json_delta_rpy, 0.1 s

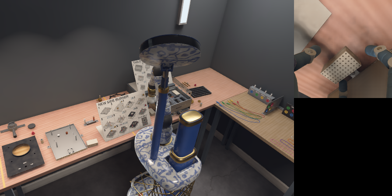R 395 -128 31, -1 1 -100, 24 -97 -1, 91, tips 0 -53 147, 46 27 147, -46 27 147. Base. Camera -814 814 1202, 66 -49 -57, -55 -83 8

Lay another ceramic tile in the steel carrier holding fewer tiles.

{}
